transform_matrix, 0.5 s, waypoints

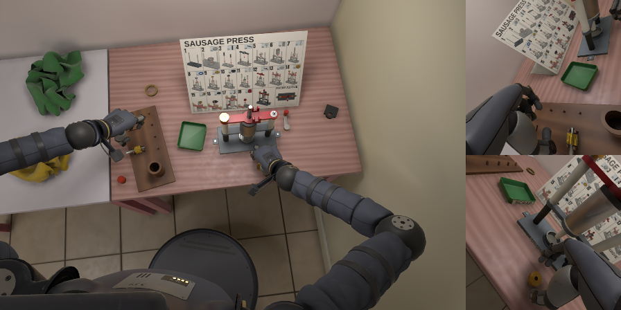R 481 -175 799, 0 0 -100, 82 58 0, 49, tips 15 15 125, 24 78 126, 6 79 125, -10 40 66, -21 39 59. L 500 241 892, 0 0 -100, -88 48 0, 21, tips 17 -22 107, 17 -71 108, 7 -44 74, -10 -40 66, -22 -39 59. Base. Camera 208 -124 1869, 26 4 -96, 15 -99 0
right matrix: -0.576 0.817 -0.002 0.481 0.817 0.576 -0.002 -0.175 0.000 -0.003 -1.000 0.799; gripper: 0.049; thumb: 0.015 0.015 0.125; index: 0.024 0.078 0.126; middle: 0.006 0.079 0.125; ring: -0.010 0.040 0.066; little: -0.021 0.039 0.059
left matrix: -0.479 -0.878 -0.002 0.500 -0.878 0.479 0.000 0.241 0.001 0.002 -1.000 0.892; gripper: 0.021; thumb: 0.017 -0.022 0.107; index: 0.017 -0.071 0.108; middle: 0.007 -0.044 0.074; ring: -0.010 -0.040 0.066; little: -0.022 -0.039 0.059
base: 0.000 0.000 0.000

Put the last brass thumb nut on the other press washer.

right matrix: -0.574 0.819 0.001 0.482 0.819 0.574 -0.002 -0.175 -0.002 -0.001 -1.000 0.778; gripper: 0.028; thumb: 0.015 0.024 0.125; index: 0.024 0.065 0.126; middle: 0.006 0.069 0.125
left matrix: -0.474 -0.880 0.003 0.500 -0.880 0.474 0.001 0.241 -0.002 -0.002 -1.000 0.892; gripper: 0.020; little: -0.021 -0.040 0.058
base: 0.000 0.000 -0.001
